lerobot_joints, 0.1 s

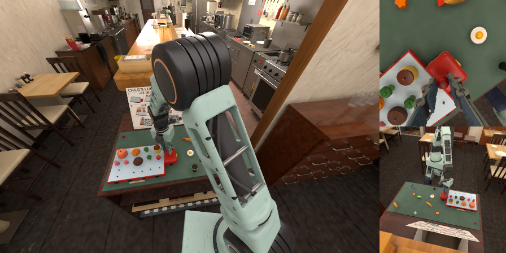R joints -45 33 -7 107 5 41 47, 396 303 103, 0 -1 -100, -20 -98 1, 25. Torso joints 369. Base. Camera 1 142 707, 70 6 -71, 8 -100 0
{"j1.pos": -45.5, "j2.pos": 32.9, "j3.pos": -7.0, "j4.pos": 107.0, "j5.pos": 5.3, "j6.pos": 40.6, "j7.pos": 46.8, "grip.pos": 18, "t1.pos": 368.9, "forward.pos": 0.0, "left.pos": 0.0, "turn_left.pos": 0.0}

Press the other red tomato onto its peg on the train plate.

{"j1.pos": -52.5, "j2.pos": 32.8, "j3.pos": -7.5, "j4.pos": 107.9, "j5.pos": 5.8, "j6.pos": 39.9, "j7.pos": 56.0, "grip.pos": 0, "t1.pos": 368.9, "forward.pos": -0.1, "left.pos": 0.2, "turn_left.pos": 0.0}
